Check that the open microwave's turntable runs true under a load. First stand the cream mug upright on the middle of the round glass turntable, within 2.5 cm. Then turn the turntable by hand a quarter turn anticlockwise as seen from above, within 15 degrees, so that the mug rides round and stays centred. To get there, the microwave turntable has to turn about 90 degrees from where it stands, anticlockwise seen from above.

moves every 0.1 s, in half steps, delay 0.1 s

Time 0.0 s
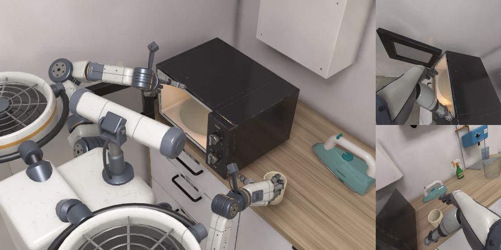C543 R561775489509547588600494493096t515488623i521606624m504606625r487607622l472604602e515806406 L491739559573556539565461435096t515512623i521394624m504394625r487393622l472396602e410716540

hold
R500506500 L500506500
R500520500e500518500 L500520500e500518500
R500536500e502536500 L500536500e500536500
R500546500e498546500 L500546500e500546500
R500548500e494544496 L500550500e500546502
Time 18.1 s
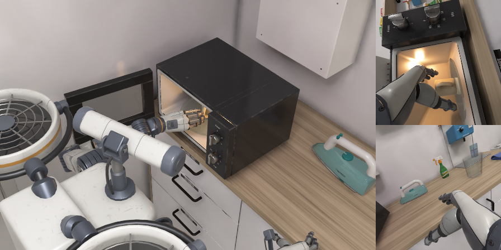C543 R585801454509547588600494493096t515488623i521606624m504606625r487607622l472604602e510808370 L505803587536542584407526526091t545493625i522389622m504386624r487390620l473399604e405797528

Lt487429459i503482483m500480487r497479486l489480481
Li501495494m500488489r498490492l493487487
Lt488487492i499501501r499495495
Lt496502503i494518516m500512509r500502502
Lt495517511i490549529m499557523r501532517l501513509
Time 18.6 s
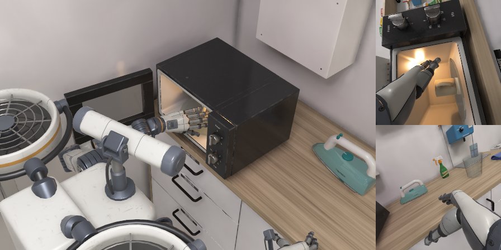C543 R585801454509547588600494493096t515488623i521606624m504606625r487607622l472604602e510808370 L505803587536542584407526526030t560398575i527358599m504348603r483359602l461380589e405797528

Lt486531512i492576524m501595498r505582508l508553513
Lt475541504i497571508m502584461r507591467l515576487
Lt471539495i500543498m502545451r505559447l513559460
Lt478527494i501517496r502517460l512523460
Lt489512496i500505499m501502491l503503481
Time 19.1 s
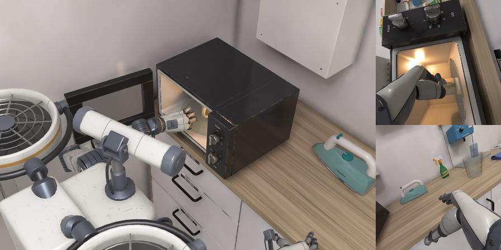C543 R585801454509547588600494493096t515488623i521606624m504606625r487607622l472604602e510808370 L505803587536542584407526526000t534442585i517446626m505454584r490459581l475458580e405797528

Lt497503498i501503499m501500497l501500494
L500500504498498498500t498502498i500503499l500500498
L499500510492494494500i500501500e512516493
L499502518483490489500i500501500e523534483
L497506528475484479500t499501500e539548474
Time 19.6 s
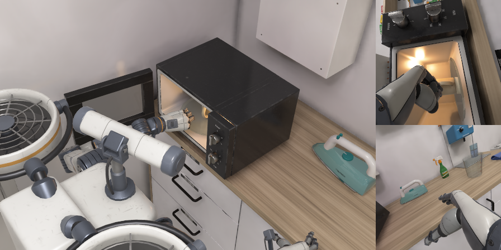C543 R585801454509547588600494493096t515488623i521606624m504606625r487607622l472604602e510808370 L505803588535543583407529524000t522455580i517452625m507456574r490460566l478462560e406798527

L496508538467478474500
L494510544464474472500e561550473
L494510546462472470500e569546472
L494510544462474468500e571538476
L492510544462474468500e577530478
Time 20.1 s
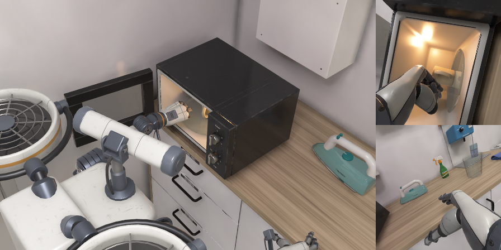C543 R585801454510547588600494493096t515488623i521606624m504606625r487607622l472604602e510808370 L504806598531560574416553493000t521456580i517453624m507456574r490460566l478462560e420811521

L492512544462472470500
L492510544464472470500e579512488
L490512545464472470500e582504490
L492514538469476474500e576496492
L496516530477482479500e560494495
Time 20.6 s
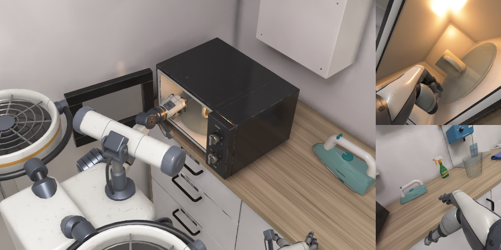C543 R585801454510547588600494493096t515488623i521606624m504606625r487607622l472604602e510808370 L502810609535574557441565453000t521456580i517453624m507456574r490460566l478462560e441815517

L497518518485488487500
L496518508494492494500
L498518504
L500516500500500500500
L500508500
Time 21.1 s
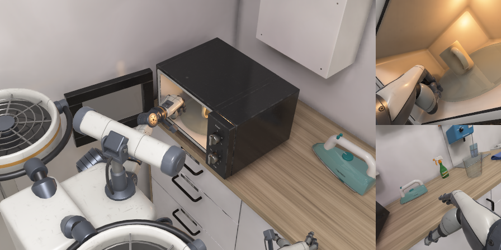C543 R585801454509547588600494493096t515488623i521606624m504606625r487607622l472604602e510808370 L502815613539577551454564439000t521456580i517453624m507456574r490460566l478462560e449814516

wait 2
L500500500
L500502500
L500504500
L500506500
L500506500
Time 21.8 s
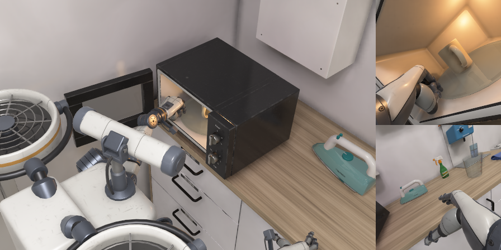C543 R585801454509547588600494493096t515488623i521606624m504606625r487607622l472604602e510808370 L502816614539577551454564439000t521456580i517453624m507456574r490460566l478462560e449815515

L500508500
L500508500i500499500
L500508496
L501508490498502500500
L503508478498506500500i500499500
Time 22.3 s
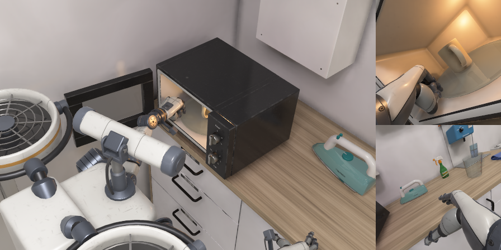C543 R585801454509547588600494493096t515488623i521606624m504606625r487607622l472604602e510808370 L501817613539576552454565439000t521456580i517452625m507456574r490460566l478462560e449815515

L504508468498510500500
L508508460498512502500
L512508453498514502500
L517508449498514500500
L522508453498514500500i499498501
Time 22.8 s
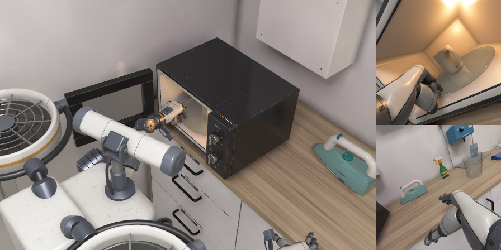C543 R585801454509547588600494493096t515488623i521606624m504606625r487607622l472604602e510808370 L503817604543576548449564443000t521456580i517452624m507456574r490460566l478462560e445818510

L526508455498514500500
L530508456498514500500i500499500
L536508460498514502500i500501500
L540508466498516502500
L542508470498514500500
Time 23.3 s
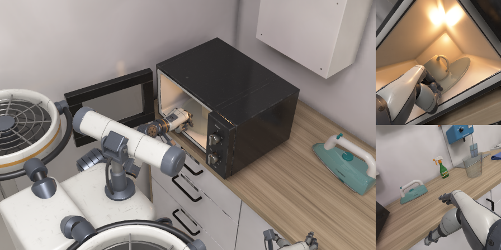C543 R585801454509547588600494493096t515488623i521606624m504606625r487607622l472604602e510808370 L510817592549576542442564450000t521456580i517451625m507456574r490460566l478462560e445820505

L547508474498514500500i500502499
L549508479500514502500
L549508485500514502500
L545508488498514500500i500499500
L540508492498512500500
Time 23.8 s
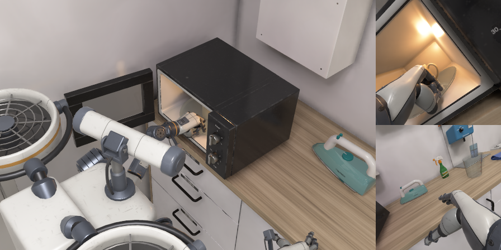C543 R585801454510547588600494493096t515488623i521606624m504606625r487607622l472604602e510808370 L522817586554576536436565458000t521456580i517450625m507456574r490460566l478462560e449819506

L530506496500508502500i500499501
L520506499500506502500i501506498
L510506501i501508498
hold
Li501507498
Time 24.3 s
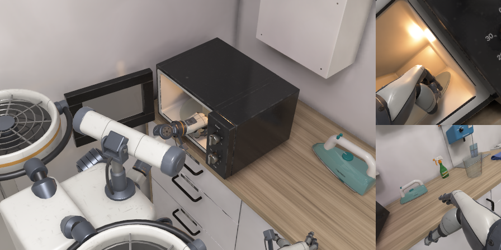C543 R585801454510547588600494493096t515488623i521606624m504606625r487607622l472604602e510808370 L529817584556576532434565462000t521456580i517449625m507456574r490460566l478462560e452817509

hold
Li501506498
L500504498i501506498
L500498498e490500505
L492488494498500500500e478502509
L480476491500498500500e476504503
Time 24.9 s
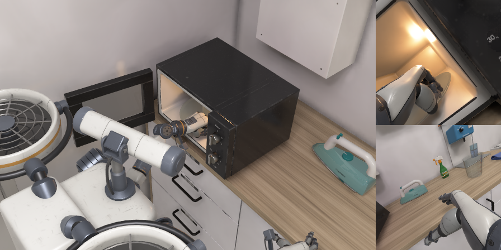C543 R585801454509547588600494493096t515488623i521606624m504606625r487607622l472604602e510808370 L529816584556577532433564462000t521456580i517453624m507456574r490460566l478462560e451817509

L459468486502496498500i500501500e471510489
L437468479502494496500i500498501e463514476
L423474476500492496500e454516470
L417474474502490498500
L415474474502490498500i499498501
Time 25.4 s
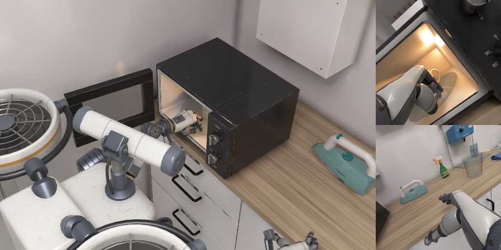C543 R585801454509547588600494493096t515488623i521606624m504606625r487607622l472604602e510808370 L515809580556575535437566459000t521456580i518454624m507456574r490460566l478462560e441820505

L410474473502492496500
L417478474502492496500
L423478478502492498500e450502471
L439482483500494498500
L459488488500496498500
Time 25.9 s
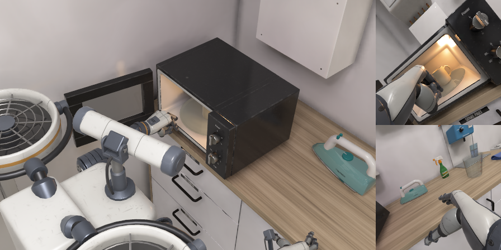C543 R585801454509547588600494493096t515488623i521606624m504606625r487607622l472604602e510808370 L492802573554573542442569455000t521456580i517453624m507456574r490460566l478462560e428823495

L480496495
hold
hold
L500500500
Lt500499505i499493502m500500502
Lt499505524i499481504m499499517r500501509l500501503
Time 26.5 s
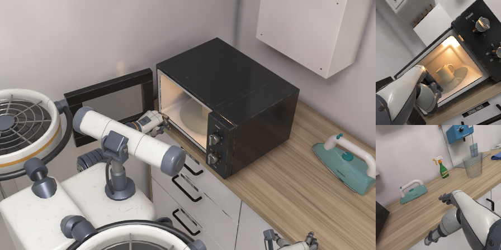C543 R585801454509547588600494493096t515488623i521606624m504606625r487607622l472604602e510808370 L486801572554572543444569454000t521456580i517453624m507456574r490460566l478462560e425823493

Lt496526541i500458504m498481539r499495532l501502521
Lt495550535i502451499m498448545r498463552l498481544
Lt496549516i504465497m499446530r499437542l492446541
Lt498529502i502480496m500464509r498441518l493436517
Lt499512498i502489497m500482500r499475502l498461500
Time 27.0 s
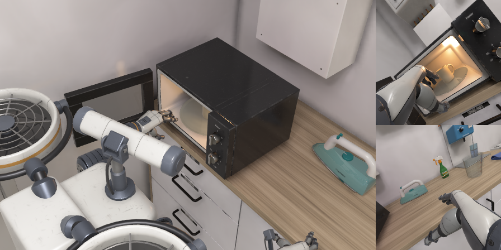C543 R585801454509547588600494493096t515488623i521606624m504606625r487607622l472604602e510808370 L486801572554572543444569454077t516500625i519405627m504412625r489426621l475441606e425823493

Lt500504499r499489498l501484495
Lr500495499
Ll500495497
hold
hold
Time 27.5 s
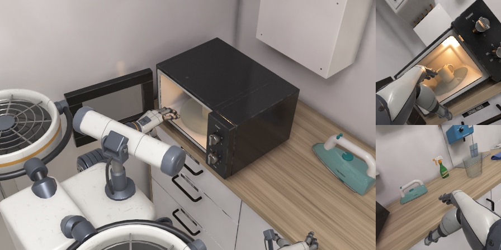C543 R585801454509547588600494493096t515488623i521606624m504606625r487607622l472604602e510808370 L486801572554572543444569454096t515512623i521394624m504394625r488393622l472398603e425823493

hold
hold
hold
hold
hold
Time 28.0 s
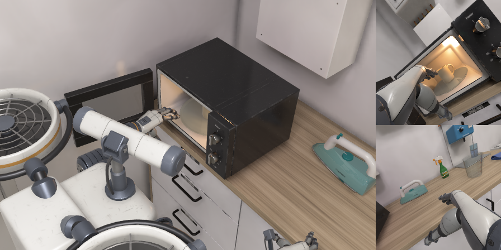C543 R585801454509547588600494493096t515488623i521606624m504606625r487607622l472604602e510808370 L486801572554572543444569454096t515512623i521394624m504394625r488393622l473398604e425823493

hold
hold
hold
hold
hold
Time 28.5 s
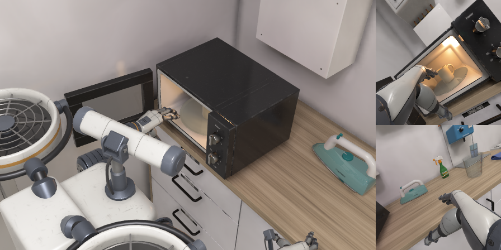C543 R585801454509547588600494493096t515488623i521606624m504606625r487607622l472604602e510808370 L486801572554572543444569454096t515512623i521394624m504394625r488393622l473398604e425823493

done
